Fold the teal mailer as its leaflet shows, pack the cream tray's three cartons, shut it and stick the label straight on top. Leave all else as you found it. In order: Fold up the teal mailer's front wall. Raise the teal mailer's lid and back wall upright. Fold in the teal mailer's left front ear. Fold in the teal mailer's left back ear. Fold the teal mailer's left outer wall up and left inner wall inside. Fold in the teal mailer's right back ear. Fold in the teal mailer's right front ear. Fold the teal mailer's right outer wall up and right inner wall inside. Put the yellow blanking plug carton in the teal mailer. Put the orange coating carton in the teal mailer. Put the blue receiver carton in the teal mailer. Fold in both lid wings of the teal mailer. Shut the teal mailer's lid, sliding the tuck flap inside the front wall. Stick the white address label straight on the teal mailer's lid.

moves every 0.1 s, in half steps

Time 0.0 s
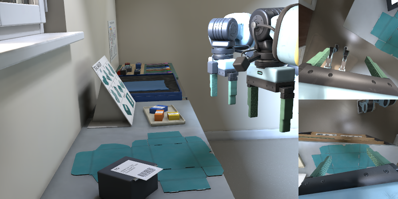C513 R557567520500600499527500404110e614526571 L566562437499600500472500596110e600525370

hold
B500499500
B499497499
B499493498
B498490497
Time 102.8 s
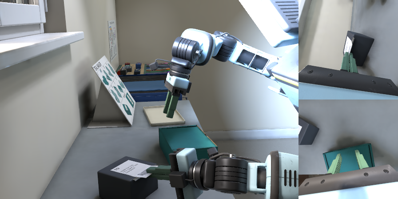C513 R514579523471595495485500599042e570532592 L499596452419520556516598488000e619585409

R496500508 L501460502
R497500507 L505424504502500499500
L511408512507500500500
L529410541519500499500
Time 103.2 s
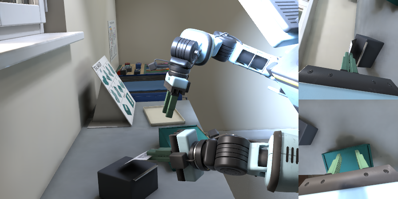C513 R513579524471596496485500599042e570532592 L500582453419519556517598491000e620577407

L548428569532498498500
L545452561531498499500
L532474541521498498500
L524484532515498497500
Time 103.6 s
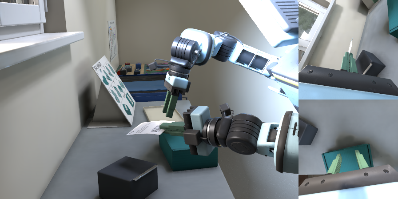C513 R513579524471596496485500599042e570532592 L509571465418509557518598510000e625570404

L524482532515498497500
L523482535515500497500
L525484534515500497500
L524492532514498496500
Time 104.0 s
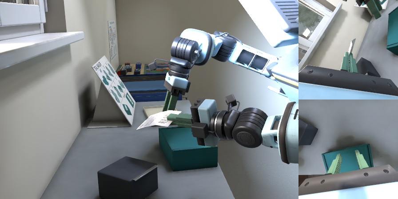C513 R513579524471596496485500599042e570532592 L514567472418504557520595522000e626561403

L523494528513496494500
L524498525512494492500
L523502523512494492500
L522502526512494492500
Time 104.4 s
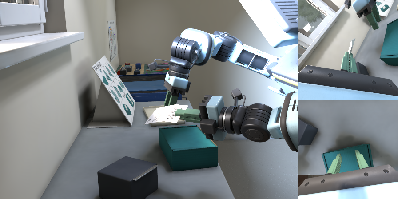C513 R513579524471596496485500599042e570532592 L519566477416503554523592531000e627549404

L523500528512494492500
L527500537512492492500
L539510565509484489500e473454525
L544524588501474487500e441452544
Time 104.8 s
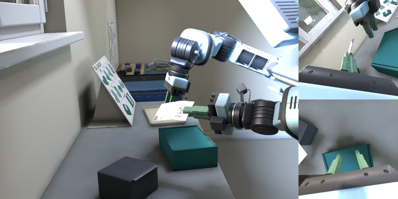C513 R513580524471596496485500599042e570532592 L526567487412504548526587542000e625541407

L534540590484466491500e406460568
L521546589469462497500e376478592
L515546584462464501500e368502609
L513542580462466501500e375514629
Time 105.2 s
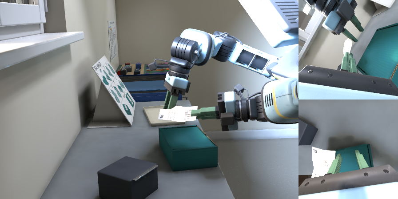C513 R513580525471596496485500599042e570532592 L532576506403512521519593531000e601536426

L513538580463466503500e386512650
L513538580462464504500e403512668
L513536585462466504500e426516681
L518532577469478501500e454520641
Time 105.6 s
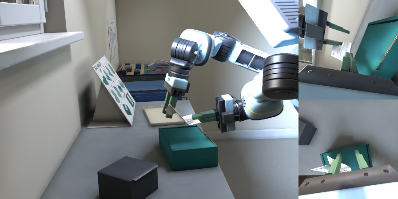C513 R513580525471596496484499599041e570532593 L534583520401512493511599511000e580539462

L510516544
L503506512
L500502507501506497500
hold
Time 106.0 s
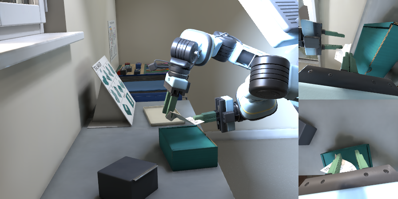C513 R513580525471596497484499599041e570532592 L536585526402509482509600502000e578541471

L498502508
R500494500
R498490508 L499496506
R496484519 L499490506
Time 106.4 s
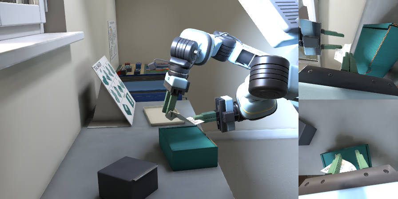C513 R513580526471596496484499599042e570531594 L536585527402510483509600501000e578541471

R493480526 L498488504
R492476527 L497486499
R491472523 L498484497500502500500
R494466516 L499484498
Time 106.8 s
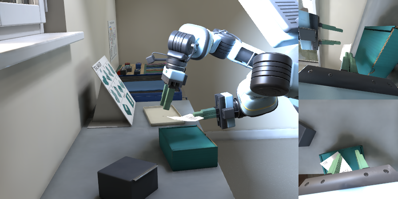C513 R511575531471596496485500599042e571529598 L536582528402510485510599501000e579539469

R498462511 L500488500
R499462506 L500490500
R500468500
R499478496 L500496500
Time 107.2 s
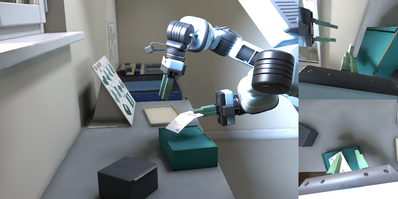C513 R511566533471596496485500599042e572527597 L536580528402510485510599501000e579538468

R501490497
hold
hold
hold
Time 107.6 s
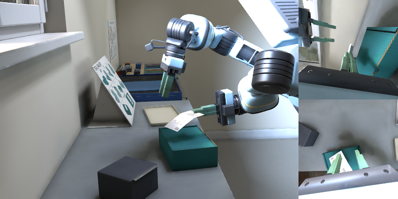C513 R511565533471596496485500599042e572526596 L536580528402510485510599501000e579538468

R499508496 L498504501503508501500
R502516492 L499510503503516501500
R504528485 L502514503503522501500e507494471
R506536479 L503516505503528501500
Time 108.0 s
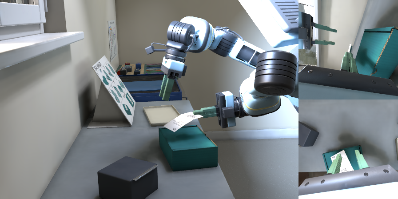C513 R511568531471596496485500599042e572527596 L536581528401510496510599502000e580537464

R508542476 L503516505503530501500
R507544474 L503516505503530501500
R506540477 L503512505503524501500
R505532482 L502508503502518499500
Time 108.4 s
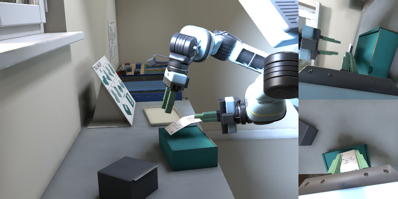C513 R513577525471596496485500599042e570531593 L537585529402509517510599502000e582538456

R503516491 L502504503500510500500
hold
L500502500
hold
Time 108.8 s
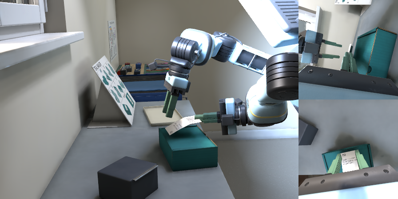C513 R513579524471596496485500599042e570532592 L537585530403509521510599502000e583538454

R500502500
R501514502 L499508498e499498506
R499530503 L499516496
R498544501 L501524497
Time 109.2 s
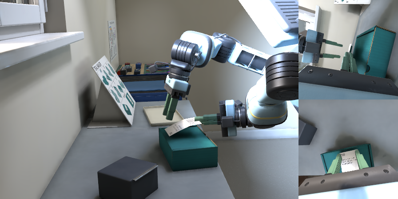C513 R513583525471596496485500599042e570533593 L537587529403509521510599501000e583539454

R500550500 L502532499
R500554500e493514504 L504532499
R500554500 L506528501
R502546499 L504516502
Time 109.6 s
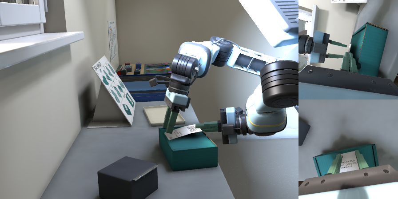C513 R513594524471596496485500599042e568537594 L538594529403509521510599502000e581544455

R500538500
R500520500 L500500500
hold
hold
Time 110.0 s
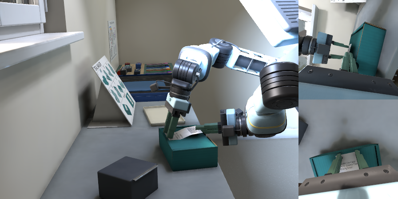C513 R513597524470595495485500599042e567538594 L538594529403510521510599501000e580544456

hold
R498516501 L500498500500502500510
R498512501 L508494502
L543494507500500500500e496496512
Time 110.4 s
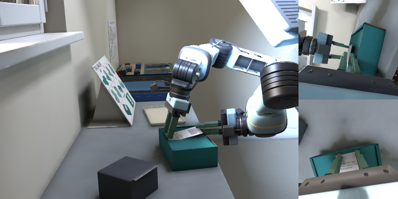C513 R513597524471595495485500599042e567538594 L539594529403510522510599501010e581544455

L572500514499500496500e491500530
L557520517489500473500
L526540517482500455500
L501548509488500464500
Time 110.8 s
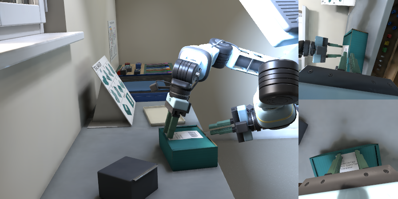C513 R513597524471595495485500599042e567538594 L550598532406528520528596494010e580542459

L485544503
L480532499e496512501
R501512502 L483516497
R515512504501500494500 L492504498
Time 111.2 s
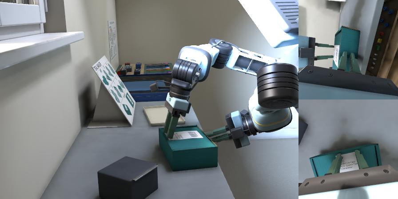C513 R513597524471595495485500599042e567539594 L547604533408534520533594493010e579545459

R531514506502500489500
R548514507503500486500
R562514509503500483500 L494502499
R574514511504500481500
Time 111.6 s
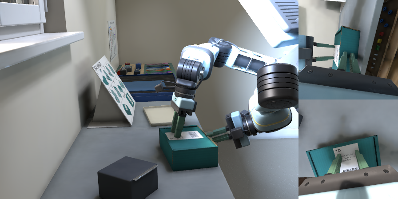C513 R520597526476597496485500599042e567537598 L548604533408534520533594493010e579545459

R580516512504500481500
R572514510503500483500
R559514509503500483500
R545514506503500486500
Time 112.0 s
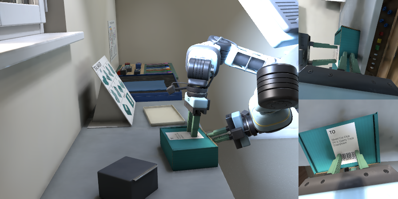C513 R535598528488599498485500599042e568536602 L548605533408534520533594493010e579545459

R532512505502498489500
R521512503502498492500
hold
hold
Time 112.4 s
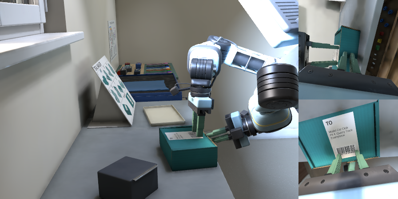C513 R538598528492600499485500599042e567536603 L547605532408534520533594493010e579545459

hold
R496466505500500500497e508478502 L494500499500500500530
R488424511499500506500 L499494498
R473404528496500519500 L518470502
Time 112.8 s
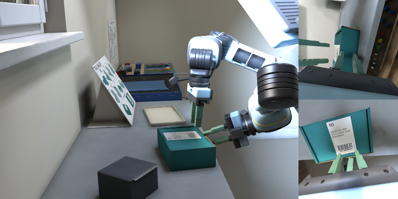C513 R536588530488599498485500599039e569532603 L547603532408534520533594493033e579545458

R464412548496500529500 L535444506
R461412557494500535500e517472568 L526428499e522448486
R462420552494500535500e506498566 L508422490e532440472
R475454531497500521500e501508540 L496418483e537448458
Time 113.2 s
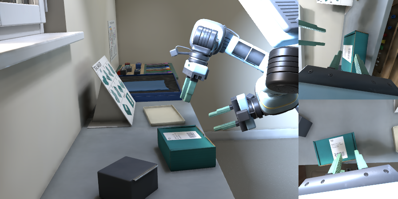C513 R529570542464593494485500599039e573526617 L551587531408534520533594493040e584535455

R491486511500500507500 L493416483e533474449
L494418484e527494446
L494424484e524500453
L496452491e516496470
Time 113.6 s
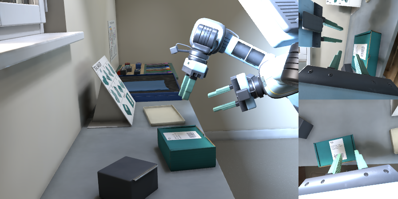C513 R528570542463593494485500599039e573526618 L550570528408534520533594493040e590531444

L498484497500500500500e506498491
hold
hold
hold
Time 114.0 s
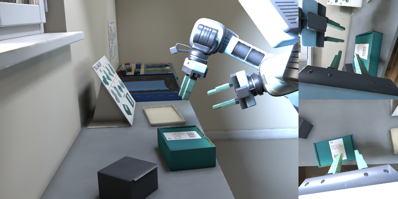C513 R528570542463593494485500599039e573526618 L550570528408534520533594493040e591531443

hold
hold
hold
hold
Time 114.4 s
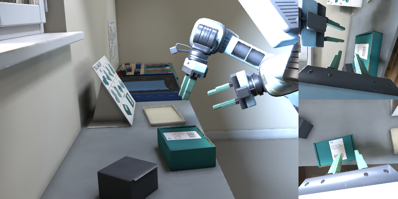C513 R528570542463593494485500599039e573526618 L550570528408534520533594493040e591531443

hold
hold
hold
hold
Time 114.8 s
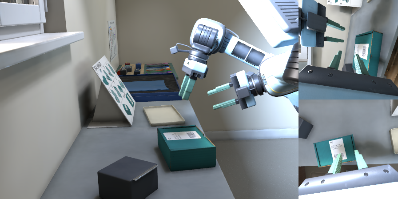C513 R528570542463593494485500599039e573526618 L550570528408534520533594493040e591531443

done
